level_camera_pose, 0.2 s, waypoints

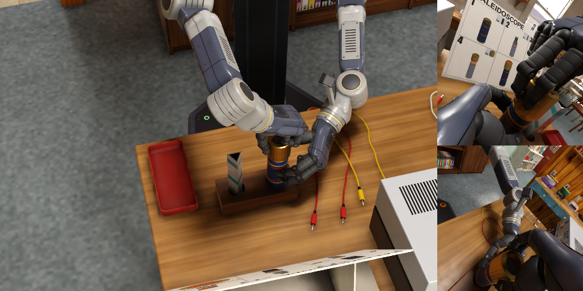R 79 1140 893, 0 100 0, 88 0 48, 42, tips 15 18 124, 24 75 125, 6 75 125, -10 43 56, -22 42 51. L 81 1213 893, -91 37 -20, -22 0 98, 36, tips 15 -21 124, 23 -71 126, 6 -72 125, -10 -43 56, -22 -42 51. Base. Camera 1311, -3 79 62, 100 4 0
R520785473500600500588500548042t500500500i500500500m500500500r500500500l500500500 L520803473409537480478500598036t500500500i500500500m500500500r500500500l500500500 B500500500

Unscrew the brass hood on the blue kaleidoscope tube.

R520785473500600500589500547028t500513498i499493499m500493499 L520803473409537480478500598021t502465488i499518495m499519493r500501500
